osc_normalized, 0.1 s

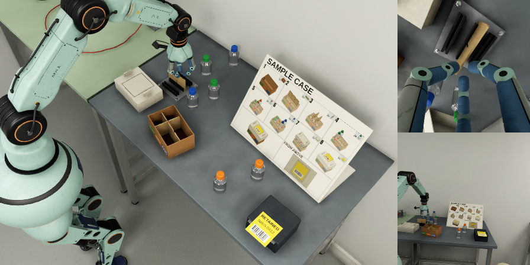R 560 22 94, 1 1 -100, 99 13 1, 16, tips 0 -16 147, 14 8 147, -14 8 146. Base. Camera -41 -926 1217, 35 48 -80, 80 -60 -1

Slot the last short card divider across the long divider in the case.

[0.001, -0.001, -0.037, 0.000, 0.000, 0.000, 0.77, 0.000, 0.000, 0.000, 0.000, 0.000, 0.000, 0.000, 0.000, 0.000, 0.000, 0.000, 0.000]
